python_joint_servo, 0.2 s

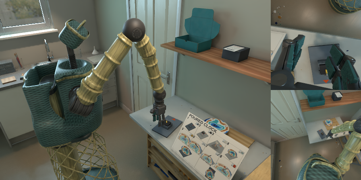R joints 145 5 6 128 -24 -18 14, 571 -196 180, 0 1 -100, -19 98 0, 58. Torso joints 763. Base. Camera 158 -1225 1060, 21 85 -49, 97 -25 -4
arm.servo_j([2.533, 0.088, 0.108, 2.241, -0.417, -0.322, 0.241])
arm.gripper.move(0.058)
torso.move(0.763)
base.move(0.000, 0.000, 0.000)

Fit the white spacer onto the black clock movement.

arm.servo_j([2.529, 0.088, 0.110, 2.233, -0.416, -0.326, 0.240])
